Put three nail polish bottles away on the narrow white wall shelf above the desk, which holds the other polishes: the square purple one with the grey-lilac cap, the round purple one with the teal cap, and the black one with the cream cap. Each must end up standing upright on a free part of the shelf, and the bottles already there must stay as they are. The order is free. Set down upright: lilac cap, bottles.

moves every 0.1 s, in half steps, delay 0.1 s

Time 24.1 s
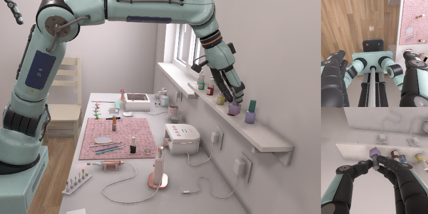C518 R562548438553584511481499598008t500485676i515514678m485518678e436501423 L333508525500600500598500518152t500592677i515409678m485409678e288487465

R561512409498502498500
R559514414
R549514427
R538510445
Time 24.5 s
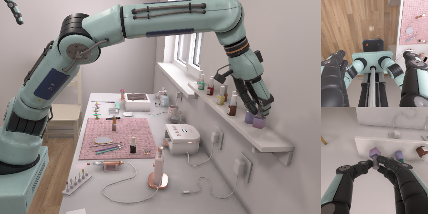C518 R574551420553584510482499598008t500485676i515514678m485518678e450513417 L333508525500600500598500518152t500592677i515409678m485409678e288487465

R520502471
R507498491
R500498498
hold
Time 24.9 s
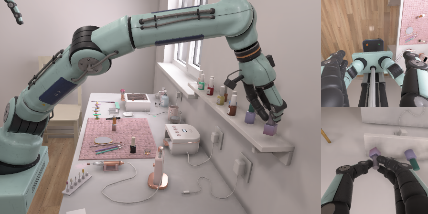C518 R578552414553584510482500598008t500485676i515514678m485518678e457520416 L333508525500600500598500518152t500592677i515409678m485409678e288487465

hold
hold
hold
R508514501503500506500
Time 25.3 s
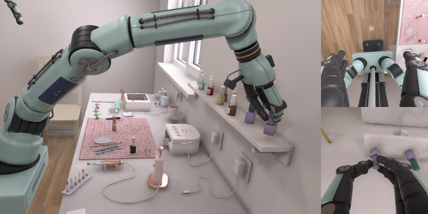C518 R578552414554584510482500598008t500485676i515514678m485518678e456520416 L333508525500600500598500518152t500592677i515409678m485409678e288487465

R514528502506500509500
R513532504503500508500
R504522501
R498508500t500512495i500489495
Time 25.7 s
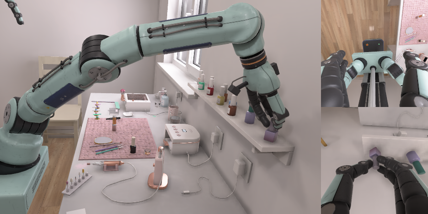C518 R581557415550586512482497598008t500485676i515514678m485518678e462525418 L333508525500600500598500518152t500592677i515409678m485409678e288487465

hold
hold
hold
Rt500509496i500492497m500492497
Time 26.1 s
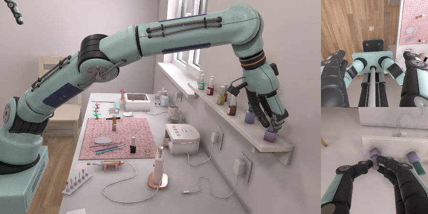C518 R580558415550586511482497598008t500485676i515514678m485517677e462525418 L333508525500600500598500518152t500592677i515409678m485409678e288487465

Rt500503499i500497499m500497499
Rt500499500i500501500m500501500
hold
Rt500499500i500502500m500501500
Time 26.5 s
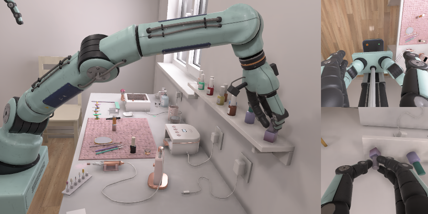C518 R580558415550586511482497598011t500484677i515515678m485518678e462525418 L333508525500600500598500518152t500592677i515409678m485409678e288487465

R500502500m500501500
Rt500497500i500504500m500503500
Rt500494500i500505500m500506500
Rt500494499m500505500
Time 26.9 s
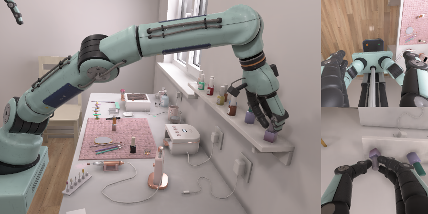C518 R580558415550586511482497598015t500481677i515517678m485521678e462525418 L333508525500600500598500518152t500592677i515409678m485409678e288487465

Ri500503500m500502500
Rt500499500m500499500
Rm500498500
Rm500498500
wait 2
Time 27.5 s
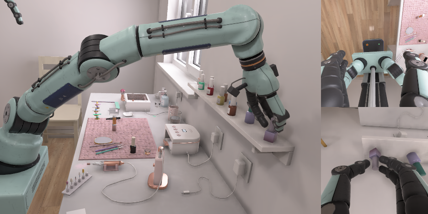C518 R580558415550586511482497598023t500477677i515521678m485522678e462525418 L333508525500600500598500518152t500592677i515409678m485409678e288487465

R489476498t500496500i500504500m500503500
R477454498
R457440513
R445446533
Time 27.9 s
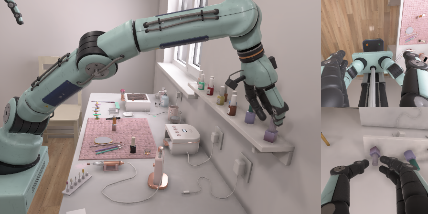C518 R577552414550586511482497598028t500473677i515524678m485524678e460523418 L333508525500600500598500518152t500592677i515409678m485409678e288487465

R441464550
R444488557e431436511
R449500559e435444512
R447504561e440458503
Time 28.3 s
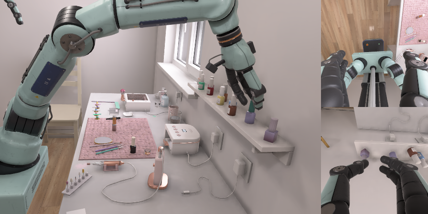C518 R565546425550586511483498598030t500473677i515525678m485525678e446509419 L333508525500600500598500518152t500592677i515409678m485409678e288487465

R443502564e442468493
R442504568502498500500
R442508570500496500500
R441514572
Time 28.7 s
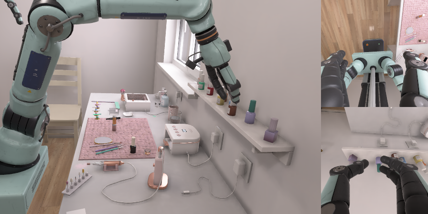C518 R553547439551586511482498598030t500473677i515525678m485525678e432501419 L333508525500600500598500518152t500592677i515409678m485409678e288487465

R435520577
R432526580502496500500
R430532580
R432538580
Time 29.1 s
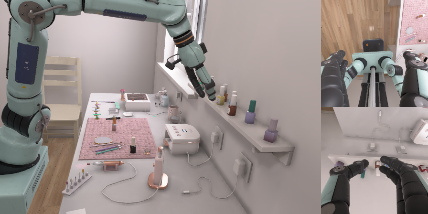C518 R539552456551585512480498598030t500473677i515525678m485525678e420495422 L333508525500600500598500518152t500592677i515409678m485409678e288487465

R434544579500498502500
R436546579500496500500
R433548577500496500500
R433548577
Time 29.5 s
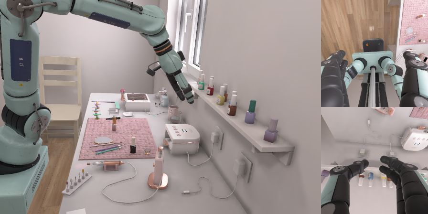C518 R527560471551585512479498598030t500473677i515525678m485525678e412492423 L333508525500600500598500518152t500592677i515409678m485409678e288487465

R435548577500496500500
R435548577
R435548577
R435548577500498500500
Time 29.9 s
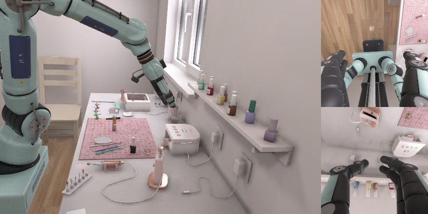C518 R511571489552585513477499597030t500473677i515525678m485525678e407489427 L333508525500600500598500518152t500592677i515409678m485409678e288487465

R435550577500496500500
R433548577
R433548577500496500500
R435550577
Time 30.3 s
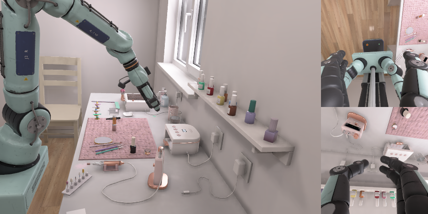C518 R497582506552584514475500597030t500473677i515525678m485525678e407487434 L333508525500600500598500518152t500592677i515409678m485409678e288487465

R437554575500498500500
R439558573500498500500
R444568568502496500500
R451578558
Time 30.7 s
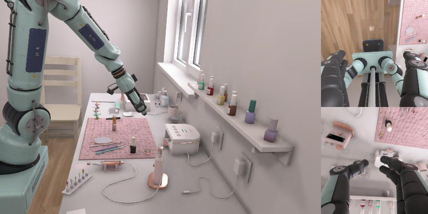C518 R483594522552584514474500596030t500473677i515525678m485525678e411486446 L333508525500600500598500518152t500592677i515409678m485409678e288487465

R461590547
R471594535
R483584519
R493562505
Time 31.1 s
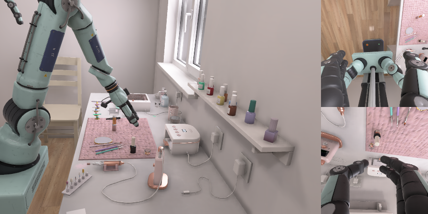C518 R476613531552584515473500596030t500473677i515525678m485525678e421488462 L333508525500600500598500518152t500592677i515409678m485409678e288487465

R498532498
R500510498
hold
hold
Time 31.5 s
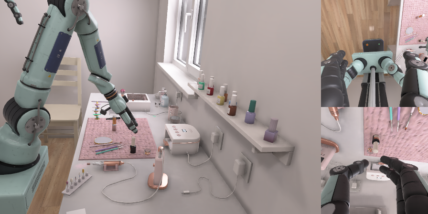C518 R475619531552584515473499596030t500473677i515525678m485525678e426490468 L333508525500600500598500518152t500592677i515409678m485409678e288487465

R500522500
R498544500
R498558500
R500556500
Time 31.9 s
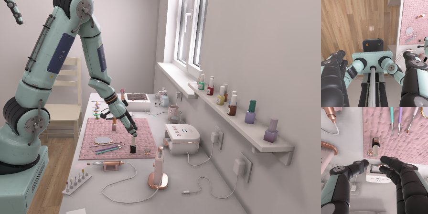C518 R475624531552584515473500596030t500473677i515525678m485525678e429492472 L333508525500600500598500518152t500592677i515409678m485409678e288487465

R500546498
R498532500
R498518500
hold
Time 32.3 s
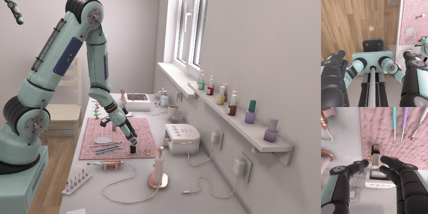C518 R475634531552584515473499596030t500473677i515525678m485525678e436496480 L333508525500600500598500518152t500592677i515409678m485409678e288487465

hold
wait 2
R500502500t500502500i500499500m500499500
R502504500t500505500i500496500m500496500
hold
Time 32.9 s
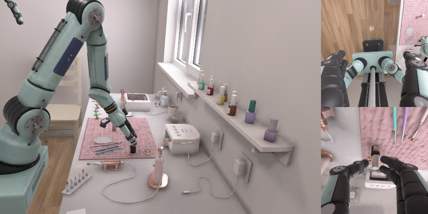C518 R475635531552584515473499596030t500473677i515525678m485525678e436497481 L333508525500600500598500518152t500592677i515409678m485409678e288487465

Rt500505500i500496500m500496500
Rt500505500i500496500m500496500
Rt500505500i500496500m500496500
Rt500505500i500496500m500496500
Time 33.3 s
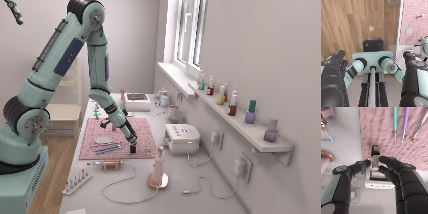C518 R475635531552584515473499596019t500479677i515520678m485520678e436497481 L333508525500600500598500518152t500592677i515409678m485409678e288487465

Rt500505500i500496500m500496500
Rt500505500i500496500m500496500
Rt500501500i500501500m500499500
Rt500505497i500497498m500496498
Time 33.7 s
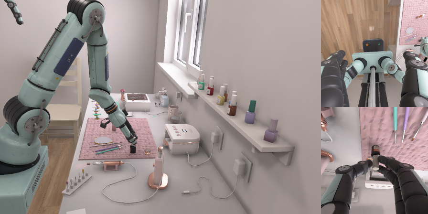C518 R475635531552584515473499596011t500484677i515517678m485517678e436497481 L333508525500600500598500518152t500592677i515409678m485409678e288487465

Rt500510495i500493497m500492497
Rt500513494i500490496m500490496
hold
R500496500i500491497m500490496
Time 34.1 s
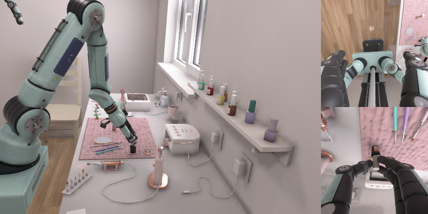C518 R475635531552584515473499596008t500485676i515516677m485516678e436497481 L333508525500600500598500518152t500592677i515409678m485409678e288487465

R500478500
R500452498
R501424496
R505404493
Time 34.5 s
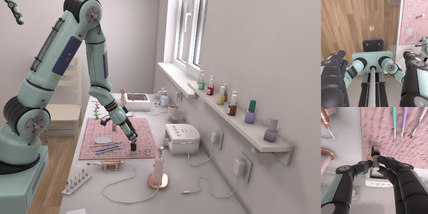C518 R476630531552584515473499596008t500486676i515516677m485516677e433495477 L333508525500600500598500518152t500592677i515409678m485409678e288487465

R512396488
R520396483
R528400473498502500500
R535406464
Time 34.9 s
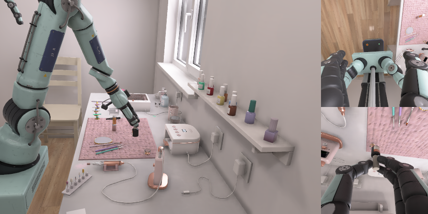C518 R478609528552584516473499596008t500486676i515516677m485516677e420487459 L333508525500600500598500518152t500592677i515409678m485409678e288487465

R543414455500502500500
R550420447
R558428442500504500500
R561436438
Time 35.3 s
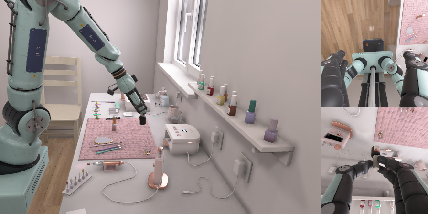C518 R487590519552584515474499596008t500486676i515516677m485516677e410486444 L333508525500600500598500518152t500592677i515409678m485409678e288487465

R563442435498502498500
R564444433498502498500
R566446433
R566446431500504500500
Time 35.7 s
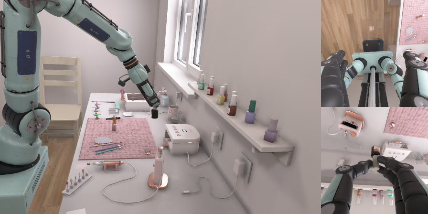C518 R500577505553584514475500597008t500486676i515516677m485516677e407487435 L333508525500600500598500518152t500592677i515409678m485409678e288487465

R566446431
R564446433500504498500
R564446433498504498500
R564446433
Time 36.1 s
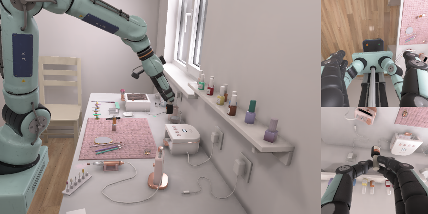C518 R514566491553584513477499597008t500486676i515516677m485516677e408489430 L333508525500600500598500518152t500592677i515409678m485409678e288487465

R566448433500502500500
R568450430500504498500
R568454428
R568460428500504498500
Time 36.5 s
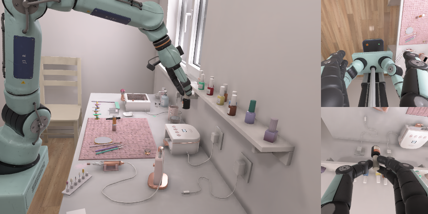C518 R529555476553584512479500598008t500486676i515516677m485516677e413490428 L333508525500600500598500518152t500592677i515409678m485409678e288487465

R571466426
R571474426
R568482430500502500500
R564486433500504498500
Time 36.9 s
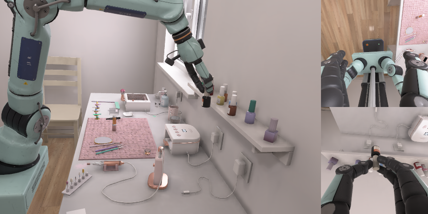C518 R544548461553584511481499598008t500486676i515516677m485516677e421492429 L333508525500600500598500518152t500592677i515409678m485409678e288487465

R559492440
R554498443
R550502445
R550504447
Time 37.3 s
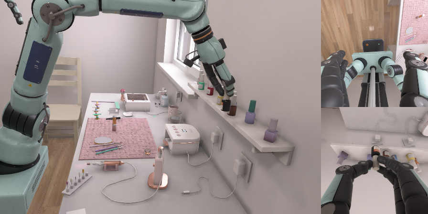C518 R557546447553584510482499598008t500486676i515516677m485516677e432496430 L333508525500600500598500518152t500592677i515409678m485409678e288487465

R550506447
R550510447
R549512450498502500500
R543510455
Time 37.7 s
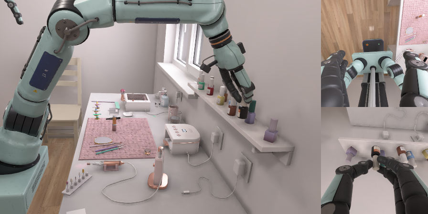C518 R567548436553584510482499598008t500486676i515515677m485516677e443504425 L333508525500600500598500518152t500592677i515409678m485409678e288487465

R528506473
R510502488
hold
hold
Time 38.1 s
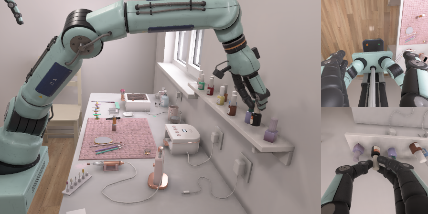C518 R574550430553584510482500598008t500486676i515515677m485516677e450510423 L333508525500600500598500518152t500592677i515409678m485409678e288487465

hold
hold
hold
R500496498
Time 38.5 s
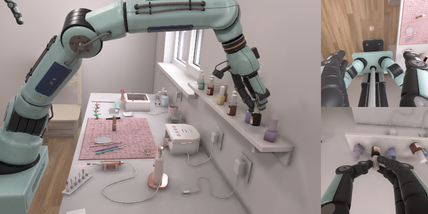C518 R574549430553584509483500599008t500486676i515515677m485516677e450510423 L333508525500600500598500518152t500592677i515409678m485409678e288487465

hold
hold
R498500500
hold
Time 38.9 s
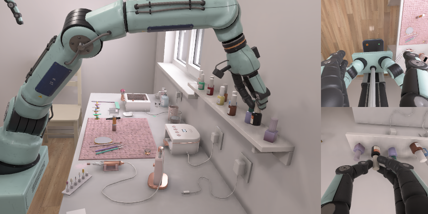C518 R574549430553584509483500599008t500486676i515515677m485516677e450510423 L333508525500600500598500518152t500592677i515409678m485409678e288487465

R502504502
R508518501503500506500
R510528500505500507500
R509528503
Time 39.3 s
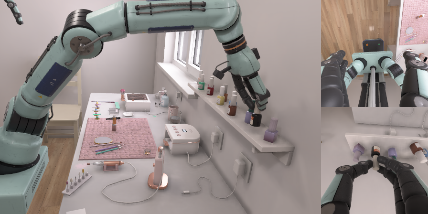C518 R574551430552585510483499599008t500486676i515515677m485516677e451511423 L333508525500600500598500518152t500592677i515409678m485409678e288487465

R502518500
R498508500
hold
R500504500
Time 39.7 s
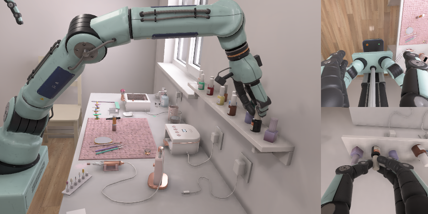C518 R575555430551585511483497598008t500486676i515515677m485516677e453513422 L333508525500600500598500518152t500592677i515409678m485409678e288487465

hold
R498504500500500502500t500507498i500495498m500494498
R500502500t500501500i500499500m500499500
Rt500499500i500501500m500501500
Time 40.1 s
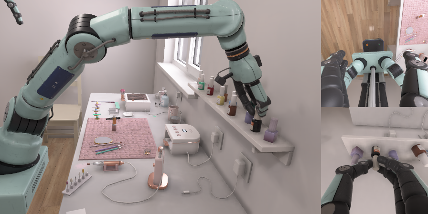C518 R575555430551586511483497598008t500485676i515515677m485516677e453513422 L333508525500600500598500518152t500592677i515409678m485409678e288487465

hold
Rt500499500i500501500m500501500
Ri500501500m500501500
Rt500496500i500504500m500504500
